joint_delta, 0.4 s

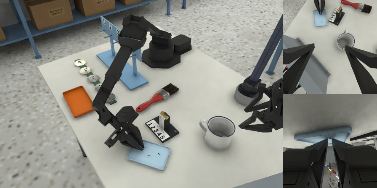R joints 25 53 62 58 72 -106, 496 -80 819, -28 76 -58, -94 -33 3, 8. L joints 49 -10 107 9 51 155, 313 142 1025, 25 -48 -84, -93 -37 -7, 66. Camera 753 295 1472, -43 -60 -67, -79 61 -4

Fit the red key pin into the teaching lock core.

R500484505498503502500
